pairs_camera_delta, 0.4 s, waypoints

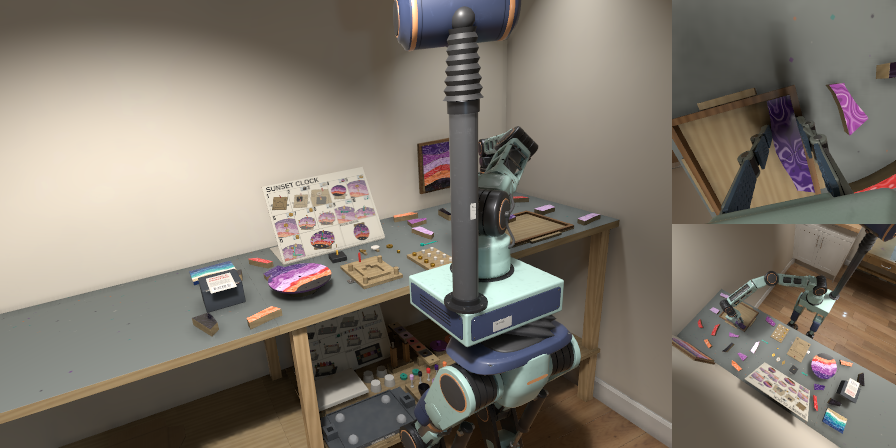R 588 -18 1720, 10 94 33, -39 -27 88, 44. Base. Camera 648, -11 -94 -33

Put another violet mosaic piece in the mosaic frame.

position x=+0 y=+0 z=+0 grip=+15 | base forward=+0 left=+0 turn_left=+0.0
